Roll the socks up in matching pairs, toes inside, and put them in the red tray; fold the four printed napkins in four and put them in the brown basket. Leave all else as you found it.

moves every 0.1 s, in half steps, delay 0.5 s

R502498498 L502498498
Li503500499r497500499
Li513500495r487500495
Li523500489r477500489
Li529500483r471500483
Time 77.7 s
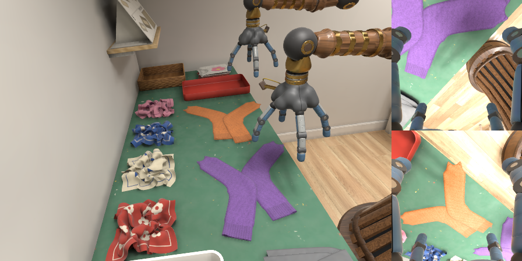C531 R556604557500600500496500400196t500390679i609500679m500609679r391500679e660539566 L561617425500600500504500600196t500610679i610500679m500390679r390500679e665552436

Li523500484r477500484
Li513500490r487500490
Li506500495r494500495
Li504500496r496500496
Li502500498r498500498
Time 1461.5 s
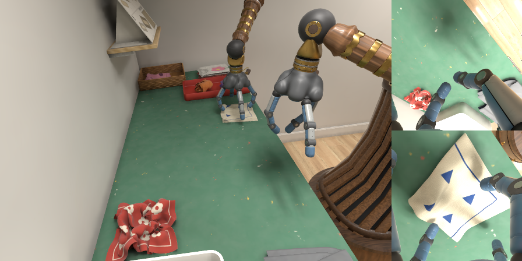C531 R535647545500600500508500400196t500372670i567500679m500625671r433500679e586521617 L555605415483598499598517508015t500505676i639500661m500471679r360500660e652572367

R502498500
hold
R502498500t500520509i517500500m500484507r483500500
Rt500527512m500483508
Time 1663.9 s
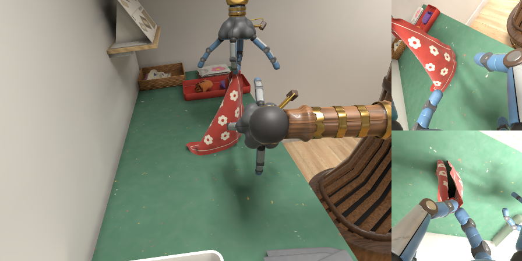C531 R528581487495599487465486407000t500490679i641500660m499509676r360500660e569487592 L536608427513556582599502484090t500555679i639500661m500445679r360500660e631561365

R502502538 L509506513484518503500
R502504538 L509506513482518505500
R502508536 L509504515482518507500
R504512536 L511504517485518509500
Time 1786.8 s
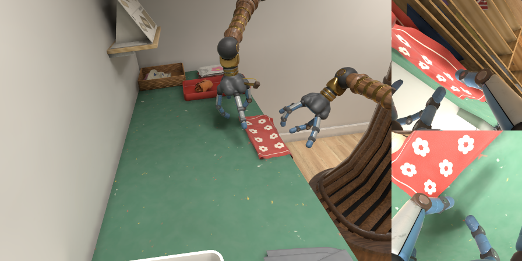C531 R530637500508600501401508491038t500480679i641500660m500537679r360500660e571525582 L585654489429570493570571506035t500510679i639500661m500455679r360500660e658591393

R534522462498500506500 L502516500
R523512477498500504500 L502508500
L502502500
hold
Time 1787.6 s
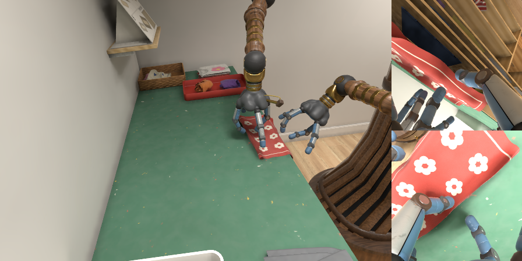C531 R543646484497600499400497491038t500480679i641500660m500537679r360500660e572531575 L585661488429570494570571506035t500510679i639500661m500455679r360500660e658591394

R502522500502500500500e501508484
R504524500e503514484
R504524500e503514488
R502522500500500500500
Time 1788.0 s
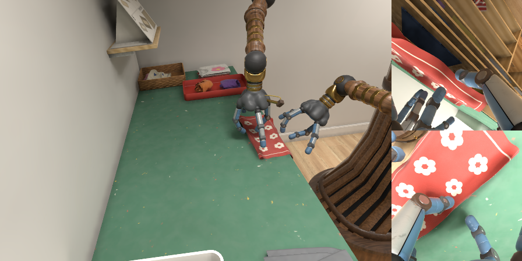C531 R543646484497600499400497491038t500480679i641500660m500537679r360500660e572531575 L585661489429571494570571506035t500510679i639500661m500455679r360500660e658591394

R502520500
R502512500
hold
hold
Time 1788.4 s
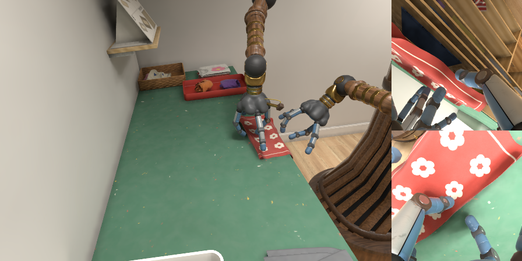C531 R543651484498600500400498491038t500480679i641500660m500537679r360500660e573533572 L585661488429571494570571506035t500510679i639500661m500455679r360500660e658591394

Rm500493501
R502500500
Rm500493501
Rm500493500
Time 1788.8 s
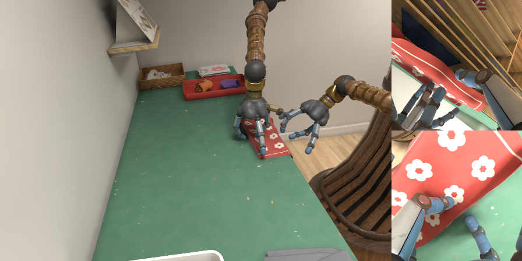C531 R543655484498600500400498491037t500481679i641500660m500537679r360500660e573535571 L585661489429571494570571506035t500510679i639500661m500455679r360500660e658591394

Rm500493500
Rm500493500
Rm500493500
Rm500493500
Rm500493499
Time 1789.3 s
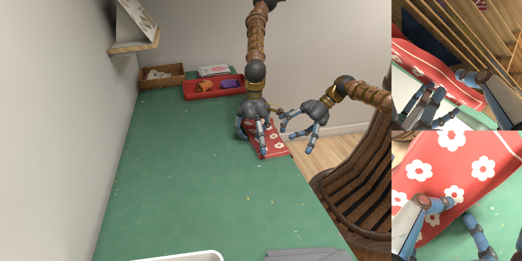C531 R543655484498600500400498491030t500481679i641500660m500531680r360500660e573535571 L585661489429571494570571506035t500510679i639500661m500455679r360500660e658591394

Rm500493499
Rm500493499
Rm500492499
Rm500490497
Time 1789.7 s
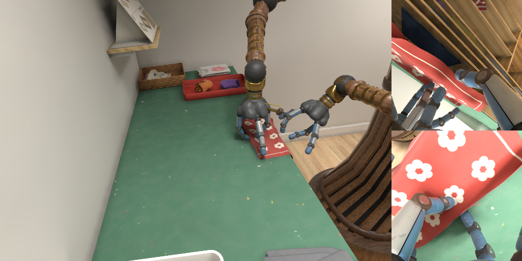C531 R543655484498600500400498491022t500481679i641500660m500522681r360500660e573535571 L585661489429571494570571506035t500510679i639500661m500455679r360500660e658591394

Rm500493497
hold
hold
hold
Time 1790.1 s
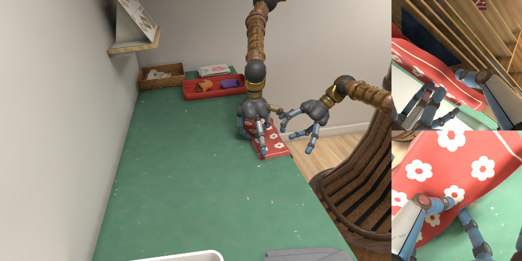C531 R543655484498600500400498491015t500481679i641500660m500515680r360500660e573535571 L585661489429571494570571506035t500510679i639500661m500455679r360500660e658591394

Rt500506500
Rt500511499
Rt500511498
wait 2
Rm499498499
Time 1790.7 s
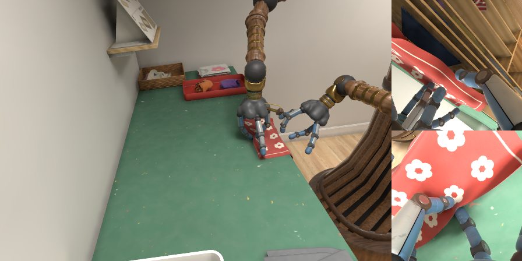C531 R543655484498600500400498491009t500480679i641500660m500509678r360500660e573535571 L585661488429571494570571506035t500510679i639500661m500455679r360500660e658591394

hold
hold
hold
hold
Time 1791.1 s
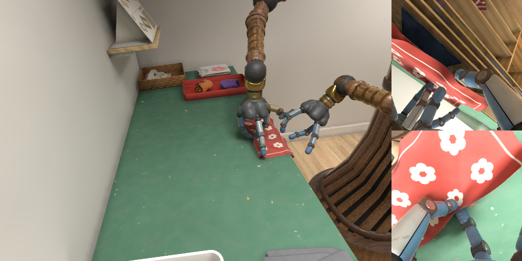C531 R543655484498600500400498491001t500489679i641500660m501510678r360500660e573535571 L585661488429571494570571506035t500510679i639500661m500455679r360500660e658591394

hold
hold
Rt500508496m499493495
hold
Rm499492495
Rm499491494
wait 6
R498498500
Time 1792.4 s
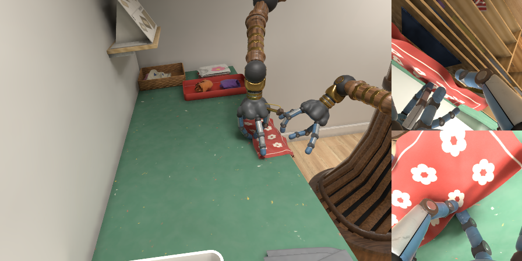C531 R543655484498600500400498491000t500491678i641500660m501510678r360500660e573535571 L585661488429571494570571506035t500510679i639500661m500455679r360500660e658591394

R494496500
R492496499
R492496499
R492496501
R494496500
R498496500
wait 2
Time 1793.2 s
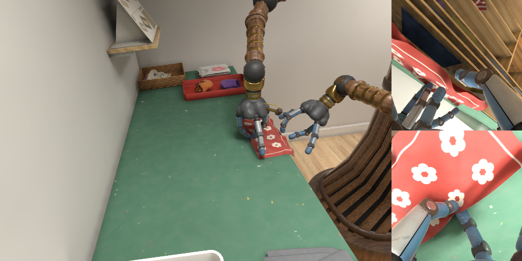C531 R542654484498600500400498491000t500491678i641500660m501510678r360500660e573535571 L585661489429571494570571506035t500510679i639500661m500455679r360500660e658591394

hold
hold
L494506500500500506500
L486514499499500514500
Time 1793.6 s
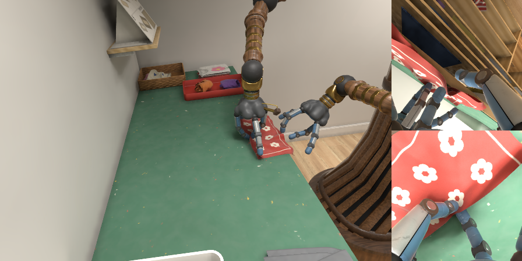C531 R540654484498600500400498491000t500491678i641500660m501510677r360500660e573535570 L585661488429571494570571506035t500510679i639500661m500455679r360500660e658591394

L484518499497500516500
L484516499499500516500
L484508499
L484500499
L482498499
L480498497
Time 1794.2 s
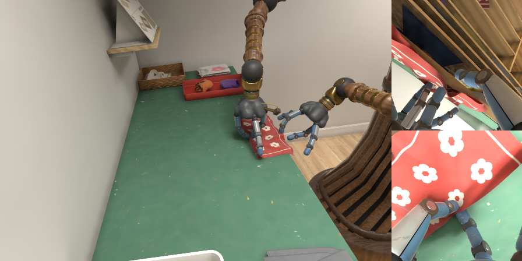C531 R540654484498600500400498491000t500491678i641500660m501510678r360500660e573535570 L583663488425566493566575506035t500510679i639500661m500455679r360500660e658592395

L480498497
L482498497
L490490499500500498500
L498482500500500494500
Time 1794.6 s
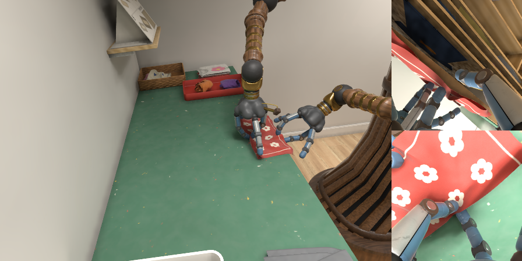C531 R540654484498600500400498491000t500491678i641500660m501510678r360500660e573535570 L578664488422562493561579506035t500510679i639500661m500455679r360500660e657592396

L500478500501500492500
L500478500501500492500
L500480500501500492500
L500480502502500494500
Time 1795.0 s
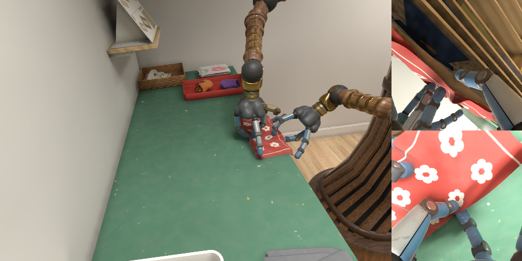C531 R540654484498600500400498491000t500491678i641500660m501510678r360500660e573535570 L574664487422562493562578506035t500510679i639500661m500455679r360500660e657592396

L498480500500500494500
L500480500499500492500
hold
hold
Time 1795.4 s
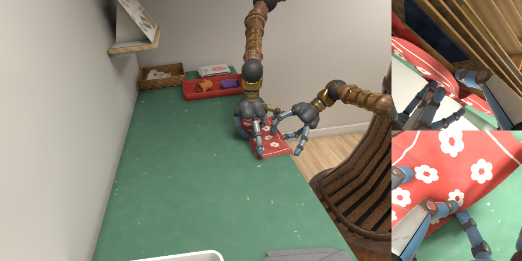C531 R540654484498600500400498491000t500491678i641500660m501510678r360500660e573535570 L574660487426567493566575506035t500510679i639500661m500455679r360500660e656591395

hold
hold
hold
Lm500507502
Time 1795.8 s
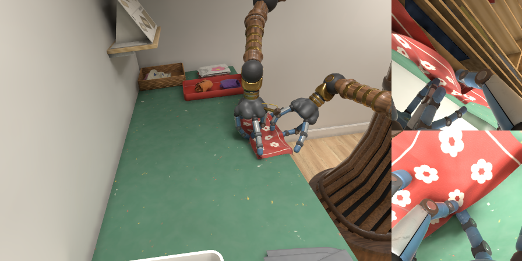C531 R540654484498600500400498491000t500491678i641500660m501510678r360500660e573535570 L574656488429571494570571506035t500510679i639500661m500455679r360500660e656591394

hold
Lm500507501
Lm500507501
Lm500507501
Lm500507501
Lm500507500
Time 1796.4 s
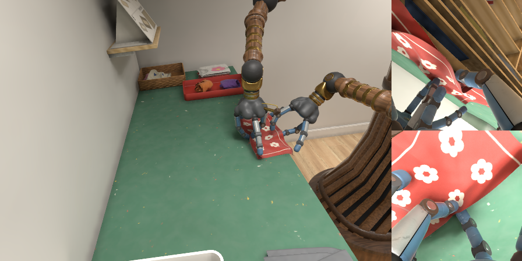C531 R540654484498600500400498491000t500491678i641500660m501510678r360500660e573535570 L574656487429571493570571506031t500510679i639500661m500460681r360500660e656591395

Lm500507500
Lm500508500
Lm500508500
Lm500510498
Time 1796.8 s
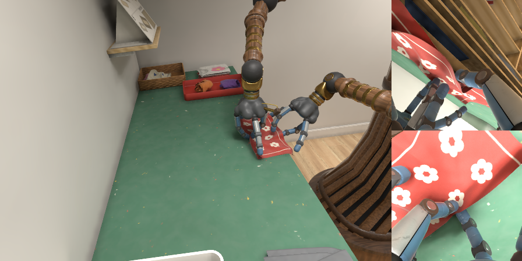C531 R540654484498600500400498491000t500491678i641500660m501510678r360500660e573535570 L574656487429571493570571506023t500510679i639500661m500467682r360500660e656591395

Lm500511497
Lt500496497m500509497
Lm500516491
Lm500515491
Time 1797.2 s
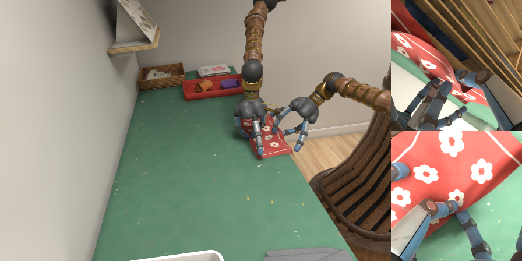C531 R540654484498600500400498491000t500491678i641500660m501510678r360500660e573535570 L574656487429571493570571506015t500510679i639500661m500476682r360500660e656591395

Lm500514491
hold
hold
Lm500511494
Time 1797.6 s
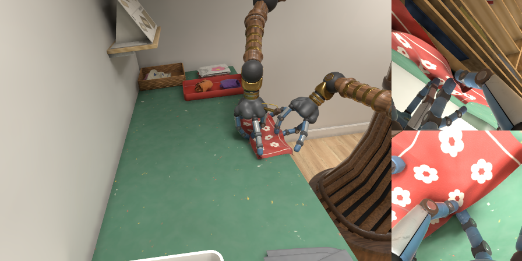C531 R540654484498600500400498491000t500491678i641500660m501510678r360500660e573535570 L574656487429571493570571506000t500507677i639500661m500487679r360500660e656591395

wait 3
R502496500 L500492500500500504500
R502492500 L500486500500500506500
R502490502 L500484500499500508500
R502492502 L500486500499500508500e506502502
R502492500 L500486500499500508500
R504492500 L500486500499500508500
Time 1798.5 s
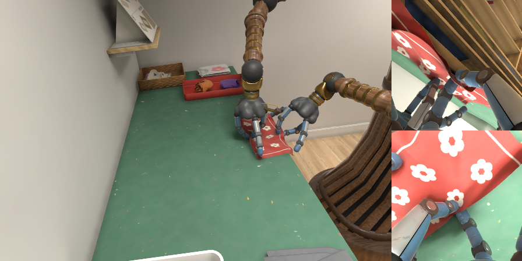C531 R540654484498600500400498491000t500491678i641500660m501510677r360500660e573535570 L573656487429570493570571506000t500510678i639500661m500491677r360500660e656591394

hold
hold
hold
hold
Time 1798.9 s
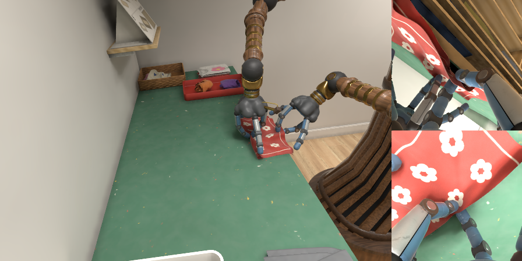C531 R540652484498600500400498491000t500491678i641500660m501510677r360500660e573534571 L573653487425566493566575506000t500510678i639500661m500492676r360500660e657591394

hold
hold
hold
hold
hold
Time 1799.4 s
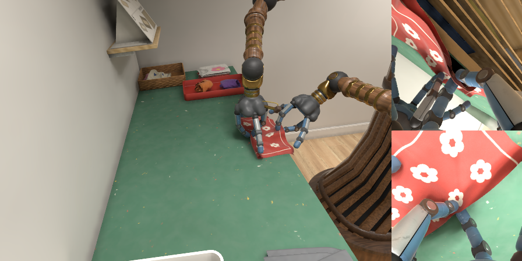C531 R541652484498600500400498491000t500491678i641500660m501510677r360500660e573534571 L573651487424564493564577506000t500510679i639500661m500492676r360500660e656591394

hold
hold
hold
hold
hold
